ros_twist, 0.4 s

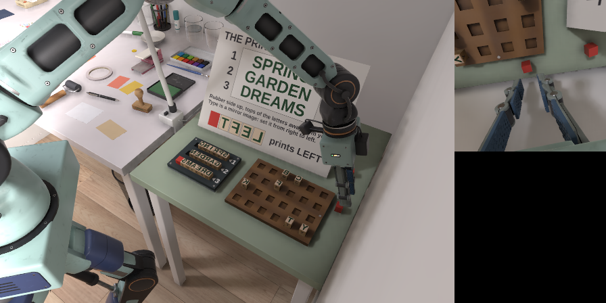R 678 31 71, 24 -20 -95, 62 78 -1, 28. Base. Camera 316 -364 673, 14 69 -71, 98 -21 -1

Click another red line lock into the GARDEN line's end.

twist: {linear: {x: -0.003, y: 0.002, z: -0.041}, angular: {x: 0.00, y: 0.00, z: 0.00}}
gripper: {position: 0.028}
cmd_vel: {linear: {x: 0.000, y: 0.000}, angular: {z: 0.000}}
